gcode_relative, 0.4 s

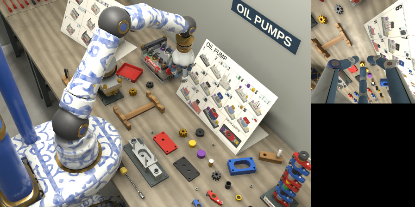R 575 108 212, 0 0 -100, 56 -83 -1, 24, tips 0 -20 147, 17 10 147, -17 10 146. Base. Camera -100 -728 1236, 37 56 -74, 84 -54 1

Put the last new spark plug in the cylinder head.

G91 G1 X0.0 Y-0.3 Z0.1 A0.0 B0.0 C0.0 S23.6
M100 (base) 0.1 -89.7 -0.1
